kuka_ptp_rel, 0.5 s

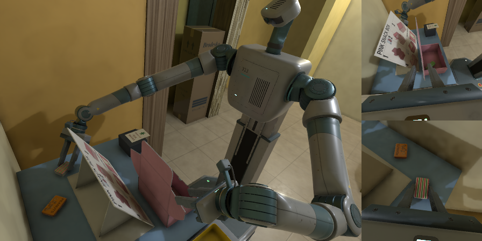R joints 58 31 -55 38 -97 47 -38, 868 -383 823, 52 29 -80, 48 -88 -1, 44. L joints 53 38 -35 90 -84 90 -51, 653 176 1062, 0 -71 -70, -100 0 0, 40. Torso joints 788. Base. Camera 973 424 1595, -59 -59 -55, -76 64 13

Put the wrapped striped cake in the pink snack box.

R: PTP_REL {A1 -1.73, A2 9.25, A3 -2.35, A4 19.25, A5 -4.58, A6 1.93, A7 14.49}
R: GRIP(33.8)
L: PTP_REL {A1 -0.02, A2 0.04, A3 0.01, A4 0.16, A5 0.00, A6 -0.02, A7 0.10}
